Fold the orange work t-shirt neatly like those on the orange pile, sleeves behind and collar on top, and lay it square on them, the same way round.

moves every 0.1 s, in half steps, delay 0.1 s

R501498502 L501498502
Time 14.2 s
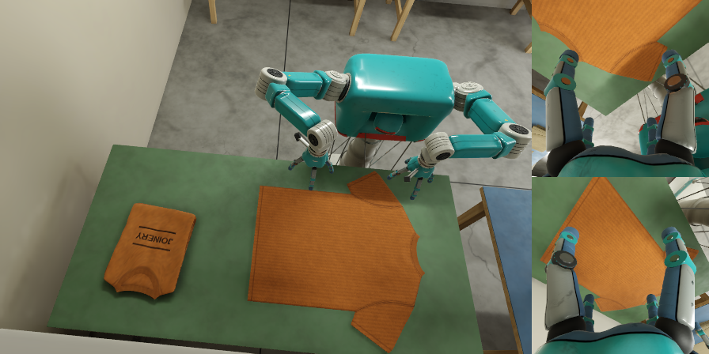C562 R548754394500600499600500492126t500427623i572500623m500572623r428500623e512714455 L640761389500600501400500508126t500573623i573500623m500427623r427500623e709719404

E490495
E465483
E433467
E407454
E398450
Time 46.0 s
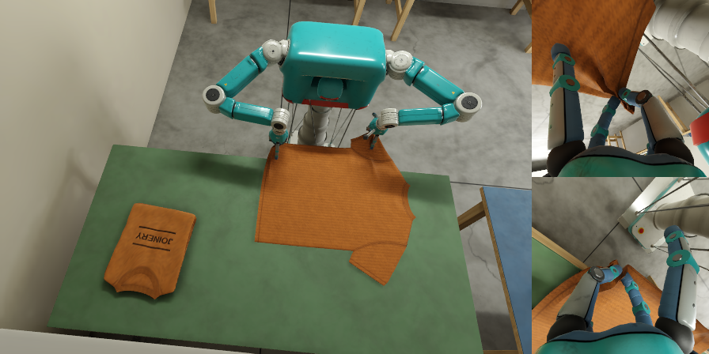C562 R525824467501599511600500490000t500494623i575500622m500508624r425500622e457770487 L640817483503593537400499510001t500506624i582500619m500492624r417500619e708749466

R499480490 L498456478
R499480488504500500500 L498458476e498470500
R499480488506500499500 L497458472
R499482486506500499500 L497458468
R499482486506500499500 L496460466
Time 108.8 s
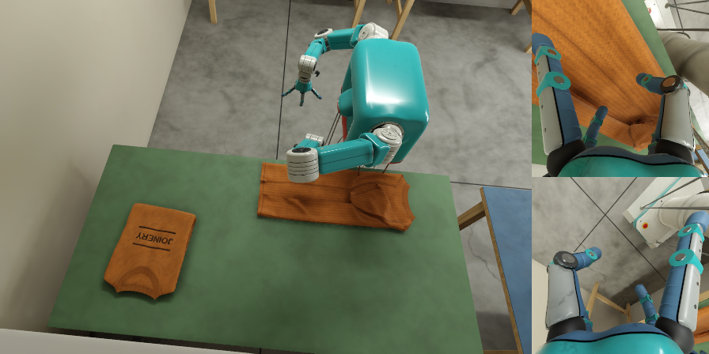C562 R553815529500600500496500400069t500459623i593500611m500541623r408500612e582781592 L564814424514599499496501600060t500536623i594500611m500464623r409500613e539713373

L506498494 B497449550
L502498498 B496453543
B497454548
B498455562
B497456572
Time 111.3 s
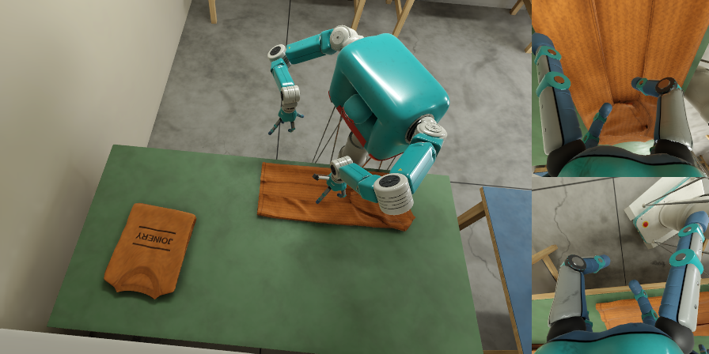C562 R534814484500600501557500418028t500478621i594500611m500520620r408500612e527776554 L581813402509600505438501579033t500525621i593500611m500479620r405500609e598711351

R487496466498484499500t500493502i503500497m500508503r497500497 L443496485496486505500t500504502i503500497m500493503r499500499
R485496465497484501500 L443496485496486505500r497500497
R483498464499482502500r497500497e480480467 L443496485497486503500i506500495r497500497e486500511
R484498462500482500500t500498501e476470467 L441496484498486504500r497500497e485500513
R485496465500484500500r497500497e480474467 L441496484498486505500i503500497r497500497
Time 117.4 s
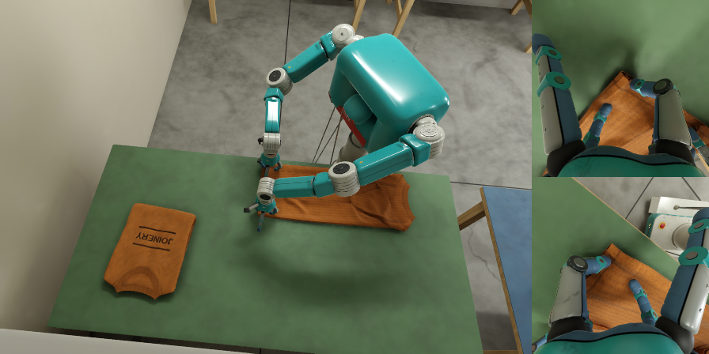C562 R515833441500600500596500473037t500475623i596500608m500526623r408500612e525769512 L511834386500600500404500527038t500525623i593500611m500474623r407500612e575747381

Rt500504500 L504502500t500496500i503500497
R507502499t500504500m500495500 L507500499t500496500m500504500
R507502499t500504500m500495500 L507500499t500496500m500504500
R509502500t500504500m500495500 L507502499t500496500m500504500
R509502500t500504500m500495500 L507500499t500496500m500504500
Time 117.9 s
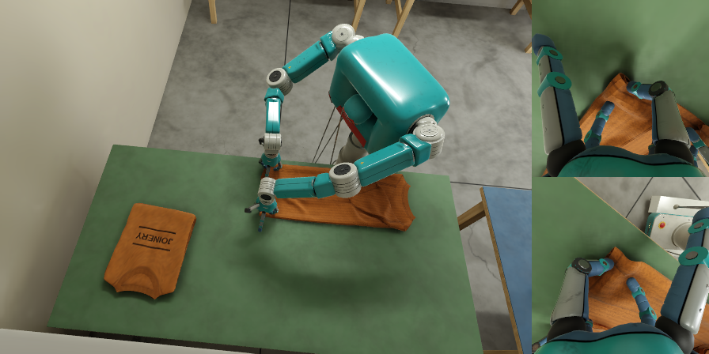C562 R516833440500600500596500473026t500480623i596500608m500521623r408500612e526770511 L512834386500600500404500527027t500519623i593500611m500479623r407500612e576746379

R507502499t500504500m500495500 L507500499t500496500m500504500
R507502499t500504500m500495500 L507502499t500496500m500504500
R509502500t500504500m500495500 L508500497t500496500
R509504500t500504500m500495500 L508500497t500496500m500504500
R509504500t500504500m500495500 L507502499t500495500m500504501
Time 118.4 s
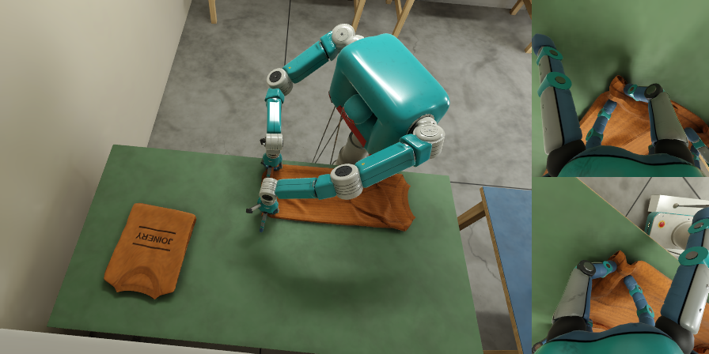C562 R518833440500600500596500473016t500485623i596500608m500515623r408500612e526770511 L514834386500600500404500527017t500514623i593500611m500484622r407500612e577745377

R509502500t500504500m500494500 L507500499t500495500
R509504500t500505500m500494500 L510502498t500495500m500504500
R509504500t500501500m500494500 L510502498t500494500m500505500
R511504500t500500499m500493499 L508502497t500499500m500505500
Rm500492499 L508502497t500500499m500506500
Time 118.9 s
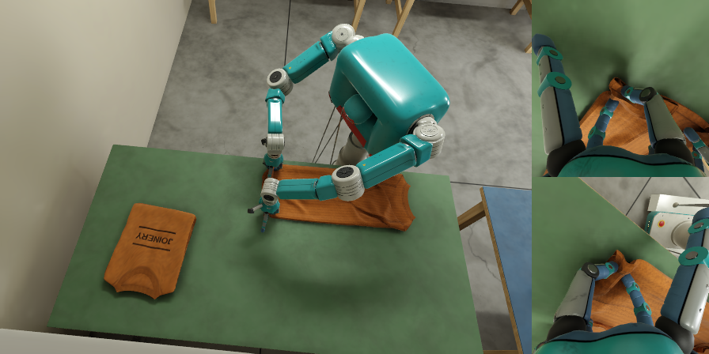C562 R519832439500600500596500473010t500485624i596500608m500510624r408500612e526770511 L515833386500600500404500527009t500510624i593500611m500488624r407500611e577743376

R509504500t500501499m500491501 L508502497m500507499
Rm500492501 Lm500507499
R504506502t500515493i498500502m500480486r497500498 Lm500507500
Rt500527483i496500504m500468466r499500500 Lm500508501
Rt500534474i495500504m500462449r503500502 Lt500490496i503500497m500512493r497500498
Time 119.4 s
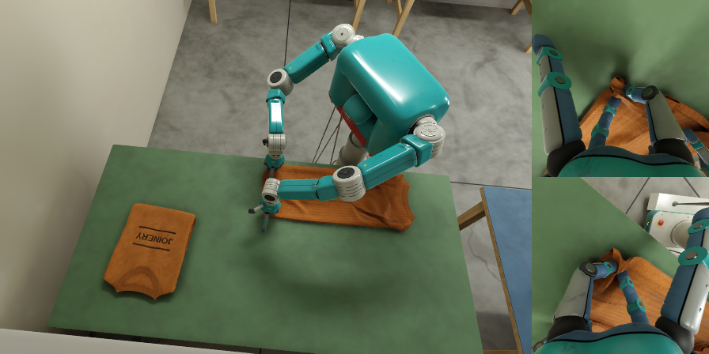C562 R520832439500600500596500473001t500488623i595500609m500503625r406500611e526770511 L516833385500600500404500527006t500513624i593500611m500494626r407500611e577743375

Rt500531475i495500504m500461451r506500504 Lt500477486i501500499m500529475r499500499
Ri495500504m500460452r506500504 L503506499t500467475i498500501m500539455r502500502
Ri495500504r503500502 Lt500467472i496500503m500541451r505500504
R501502503i494500504 L503502499t500468473i496500503m500542452r505500504
R501496503i494500504r499500499 L503496499i497500502r505500504
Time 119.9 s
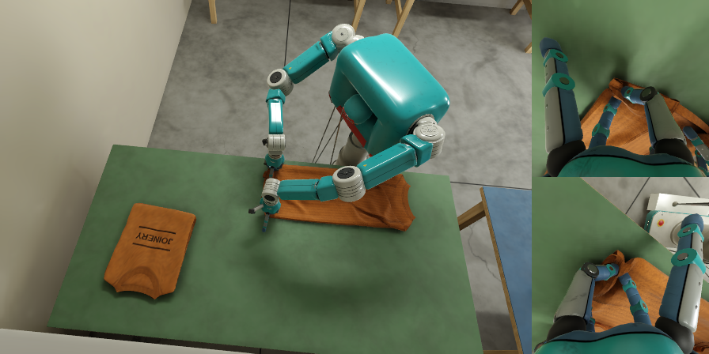C562 R520832439500600500596500473001t500490622i588500615m500504624r417500619e526770511 L516833385500600500404500527003t500510623i587500616m500494624r410500613e578743375

R501490503i494500504 L500488500r505500504
R501480503i494500503 L500478500r505500504
R499472502i495500503 L500468500i501500499r503500502
R498464499 L500462500r502500501
R497462501i496500502 L497460501e496470498
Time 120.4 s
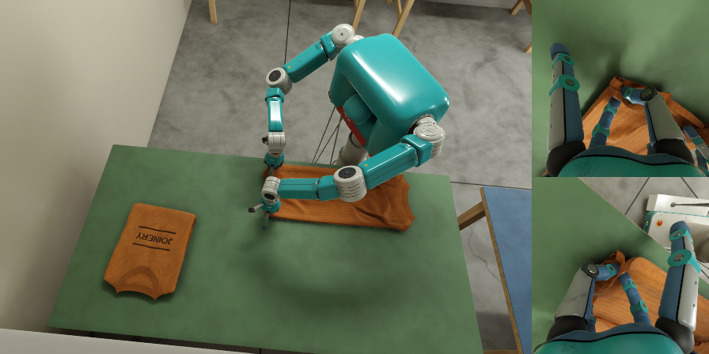C562 R520827439500600500596500473001t500490622i580500620m500504624r419500620e525768511 L516828385500600500404500527003t500509623i582500620m500494624r415500618e578738373

R497462503i498500501 L497460501i503500498r502500501
R495462502 L495460502r503500502
R496462500i498500500 L495462502r504500502
R496462500 L493462501
R493466501i498500501 L493464501
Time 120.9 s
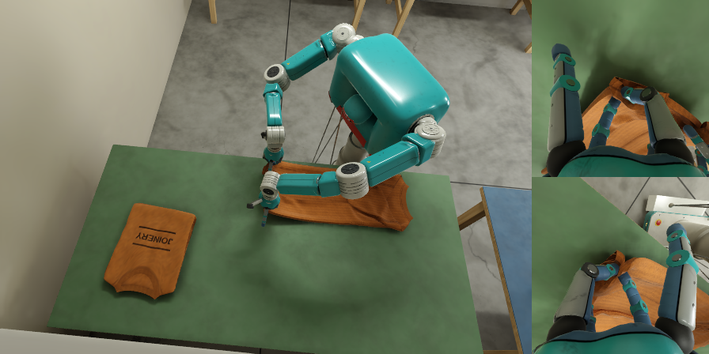C562 R518818439500600500596500473001t500490622i576500621m500504624r419500620e522763512 L514818385500600500404500527003t500509623i582500620m500494624r420500620e578732373

R492470503 L495468502r503500501
R495476502 L496476500r503500501
R497482501 L497482501r503500501
Lr503500501
hold
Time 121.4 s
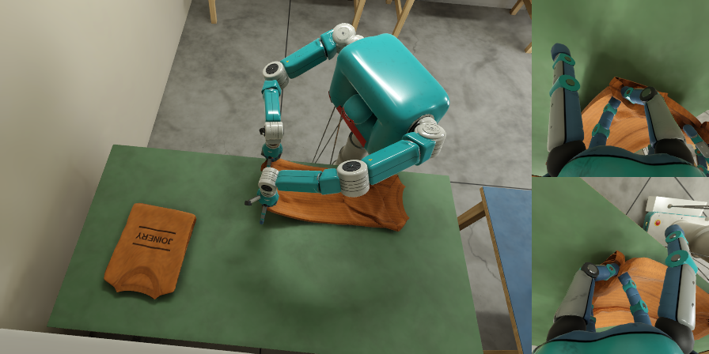C562 R516813440500600500596500473001t500490622i576500622m500504624r419500620e521761512 L512813386500600500404500527003t500509623i582500619m500494624r424500621e577729373

hold
hold
hold
hold
R499490502 L497490501
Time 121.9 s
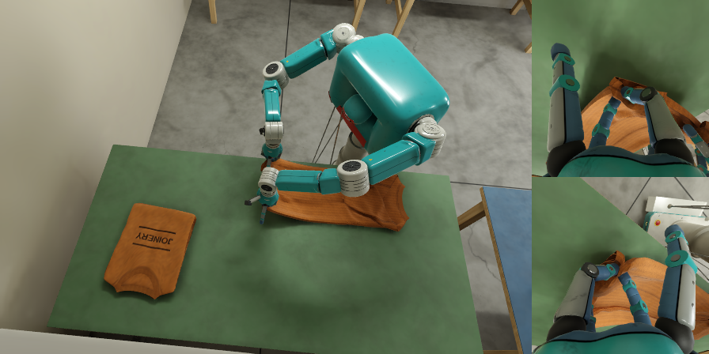C562 R516813440500600500596500473001t500490622i576500622m500504624r419500620e521761512 L512813386500600500404500527003t500509623i582500619m500494624r425500622e577729373

R495480502501498503500 L495480502501500503500
R490470502501498507500 L490470502502500505500
R488464503501500507500 L488464501501500507500
R485460504501500507500m500460453 L486458502500500509500
R483456503500500509500 L483452503500500509500
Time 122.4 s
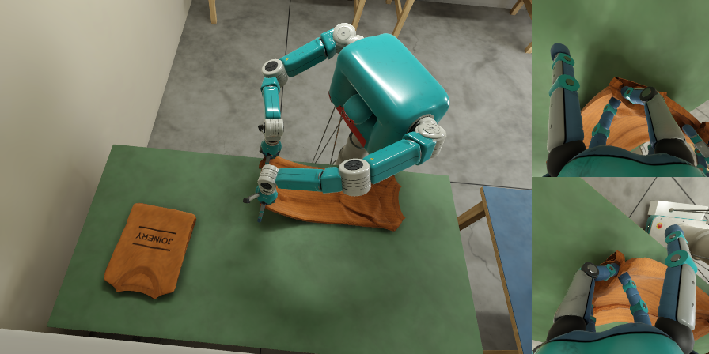C562 R513805440495600501596505474001t500490622i576500622m500504624r419500620e519756512 L509806386495600501404495527003t500510623i582500619m500494624r425500622e578725372

R481454502500500509500 L481452502501500507500
R481452502500500509500 L481452502501500507500
R481454502500500509500 L480454504500500509500
R480454504500500509500 L481454502500500509500
R480456504501500507500 L481454502500500509500
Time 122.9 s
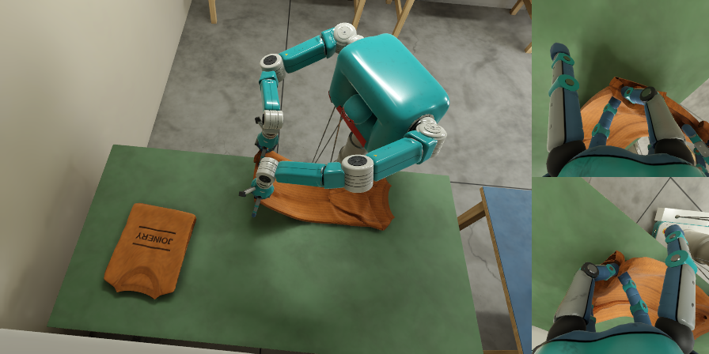C562 R508793441487599501596512474001t500490622i576500622m500504624r419500620e517749512 L503794386488599501404488527003t500510623i582500619m500494624r425500622e578719372

R479454502500500509500 L479452502500500509500
R479454502502500510500 L479452503500500509500
R480454504502500510500e493460501 L480454504500500509500
R480456504500500509500e493458501 L480456504500500509500
R479456503500500509500 L479454503501500512500
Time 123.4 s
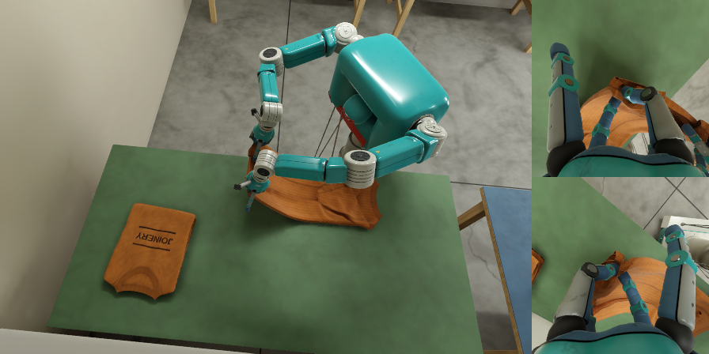C562 R502782441479598502594520474001t500489622i576500622m500504624r419500620e515740512 L497782387480598502406480526003t500510623i583500619m500494624r425500622e578715374

R477456503501500512500 L479454503501500512500
R479456503500500513500 L479456502501500512500
R479456502500500513500e497460501 L479456503501500512500
R479456503501500512500e498454499 L479454503500500513500
R477456503501500512500e500462500 L479454503500500513500
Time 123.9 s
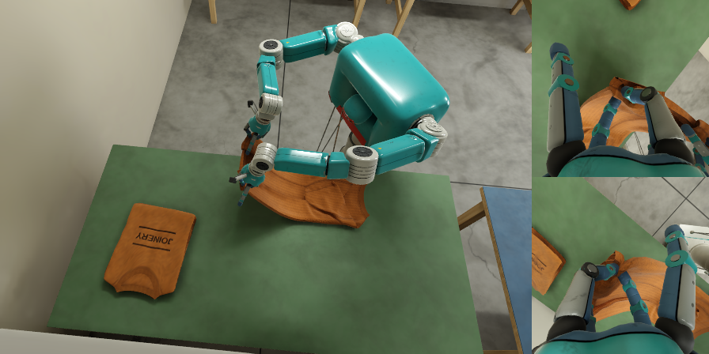C562 R495770442469595503592531474001t500489622i576500622m500504624r419500620e515730512 L490770388469595503408469526002t500510623i583500619m500494624r425500622e579711375

R477456503501500512500e500470500 L477456503501500512500m500541453
R477456503501500512500 L476456504501500512500
R476458504501500512500 L476458504501500512500
R476456504500500513500 L477454503500500513500
R476456504500500513500 L477456503500500513500
